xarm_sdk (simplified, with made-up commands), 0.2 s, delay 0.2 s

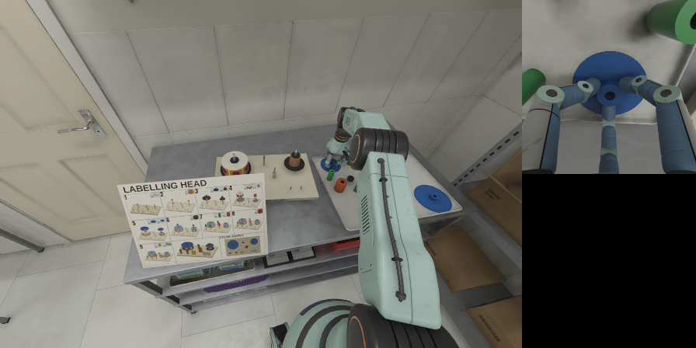R 629 -277 861, 0 0 -100, 47 88 0, 26, tips 0 -20 146, 19 11 146, -19 11 146. Base. Head -12 50. Camera 44 194 1564, 63 -14 -76, -21 -98 0
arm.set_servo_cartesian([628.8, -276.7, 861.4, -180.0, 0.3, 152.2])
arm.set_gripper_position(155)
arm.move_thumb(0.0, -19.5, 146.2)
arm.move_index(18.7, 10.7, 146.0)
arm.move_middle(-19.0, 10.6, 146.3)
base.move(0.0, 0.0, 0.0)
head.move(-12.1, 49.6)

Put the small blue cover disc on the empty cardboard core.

arm.set_servo_cartesian([629.3, -266.5, 932.6, -180.0, 0.3, 152.2])
arm.set_gripper_position(66)
arm.move_thumb(0.0, -9.6, 142.0)
arm.move_index(5.3, 3.0, 139.7)
arm.move_middle(-6.0, 3.2, 140.0)
base.move(0.0, 0.2, 0.0)
